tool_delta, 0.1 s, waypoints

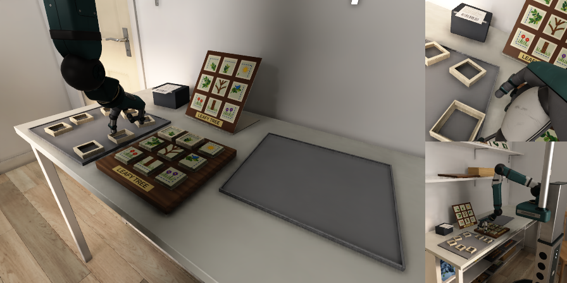R -245 289 596, -28 93 25, 68 1 73, 49, tips 15 3 124, 15 91 126, 7 43 74. Camera 351, 1 50 87, 100 -2 0

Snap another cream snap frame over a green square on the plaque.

R510489521499507501499t500500500i500500500m500500500
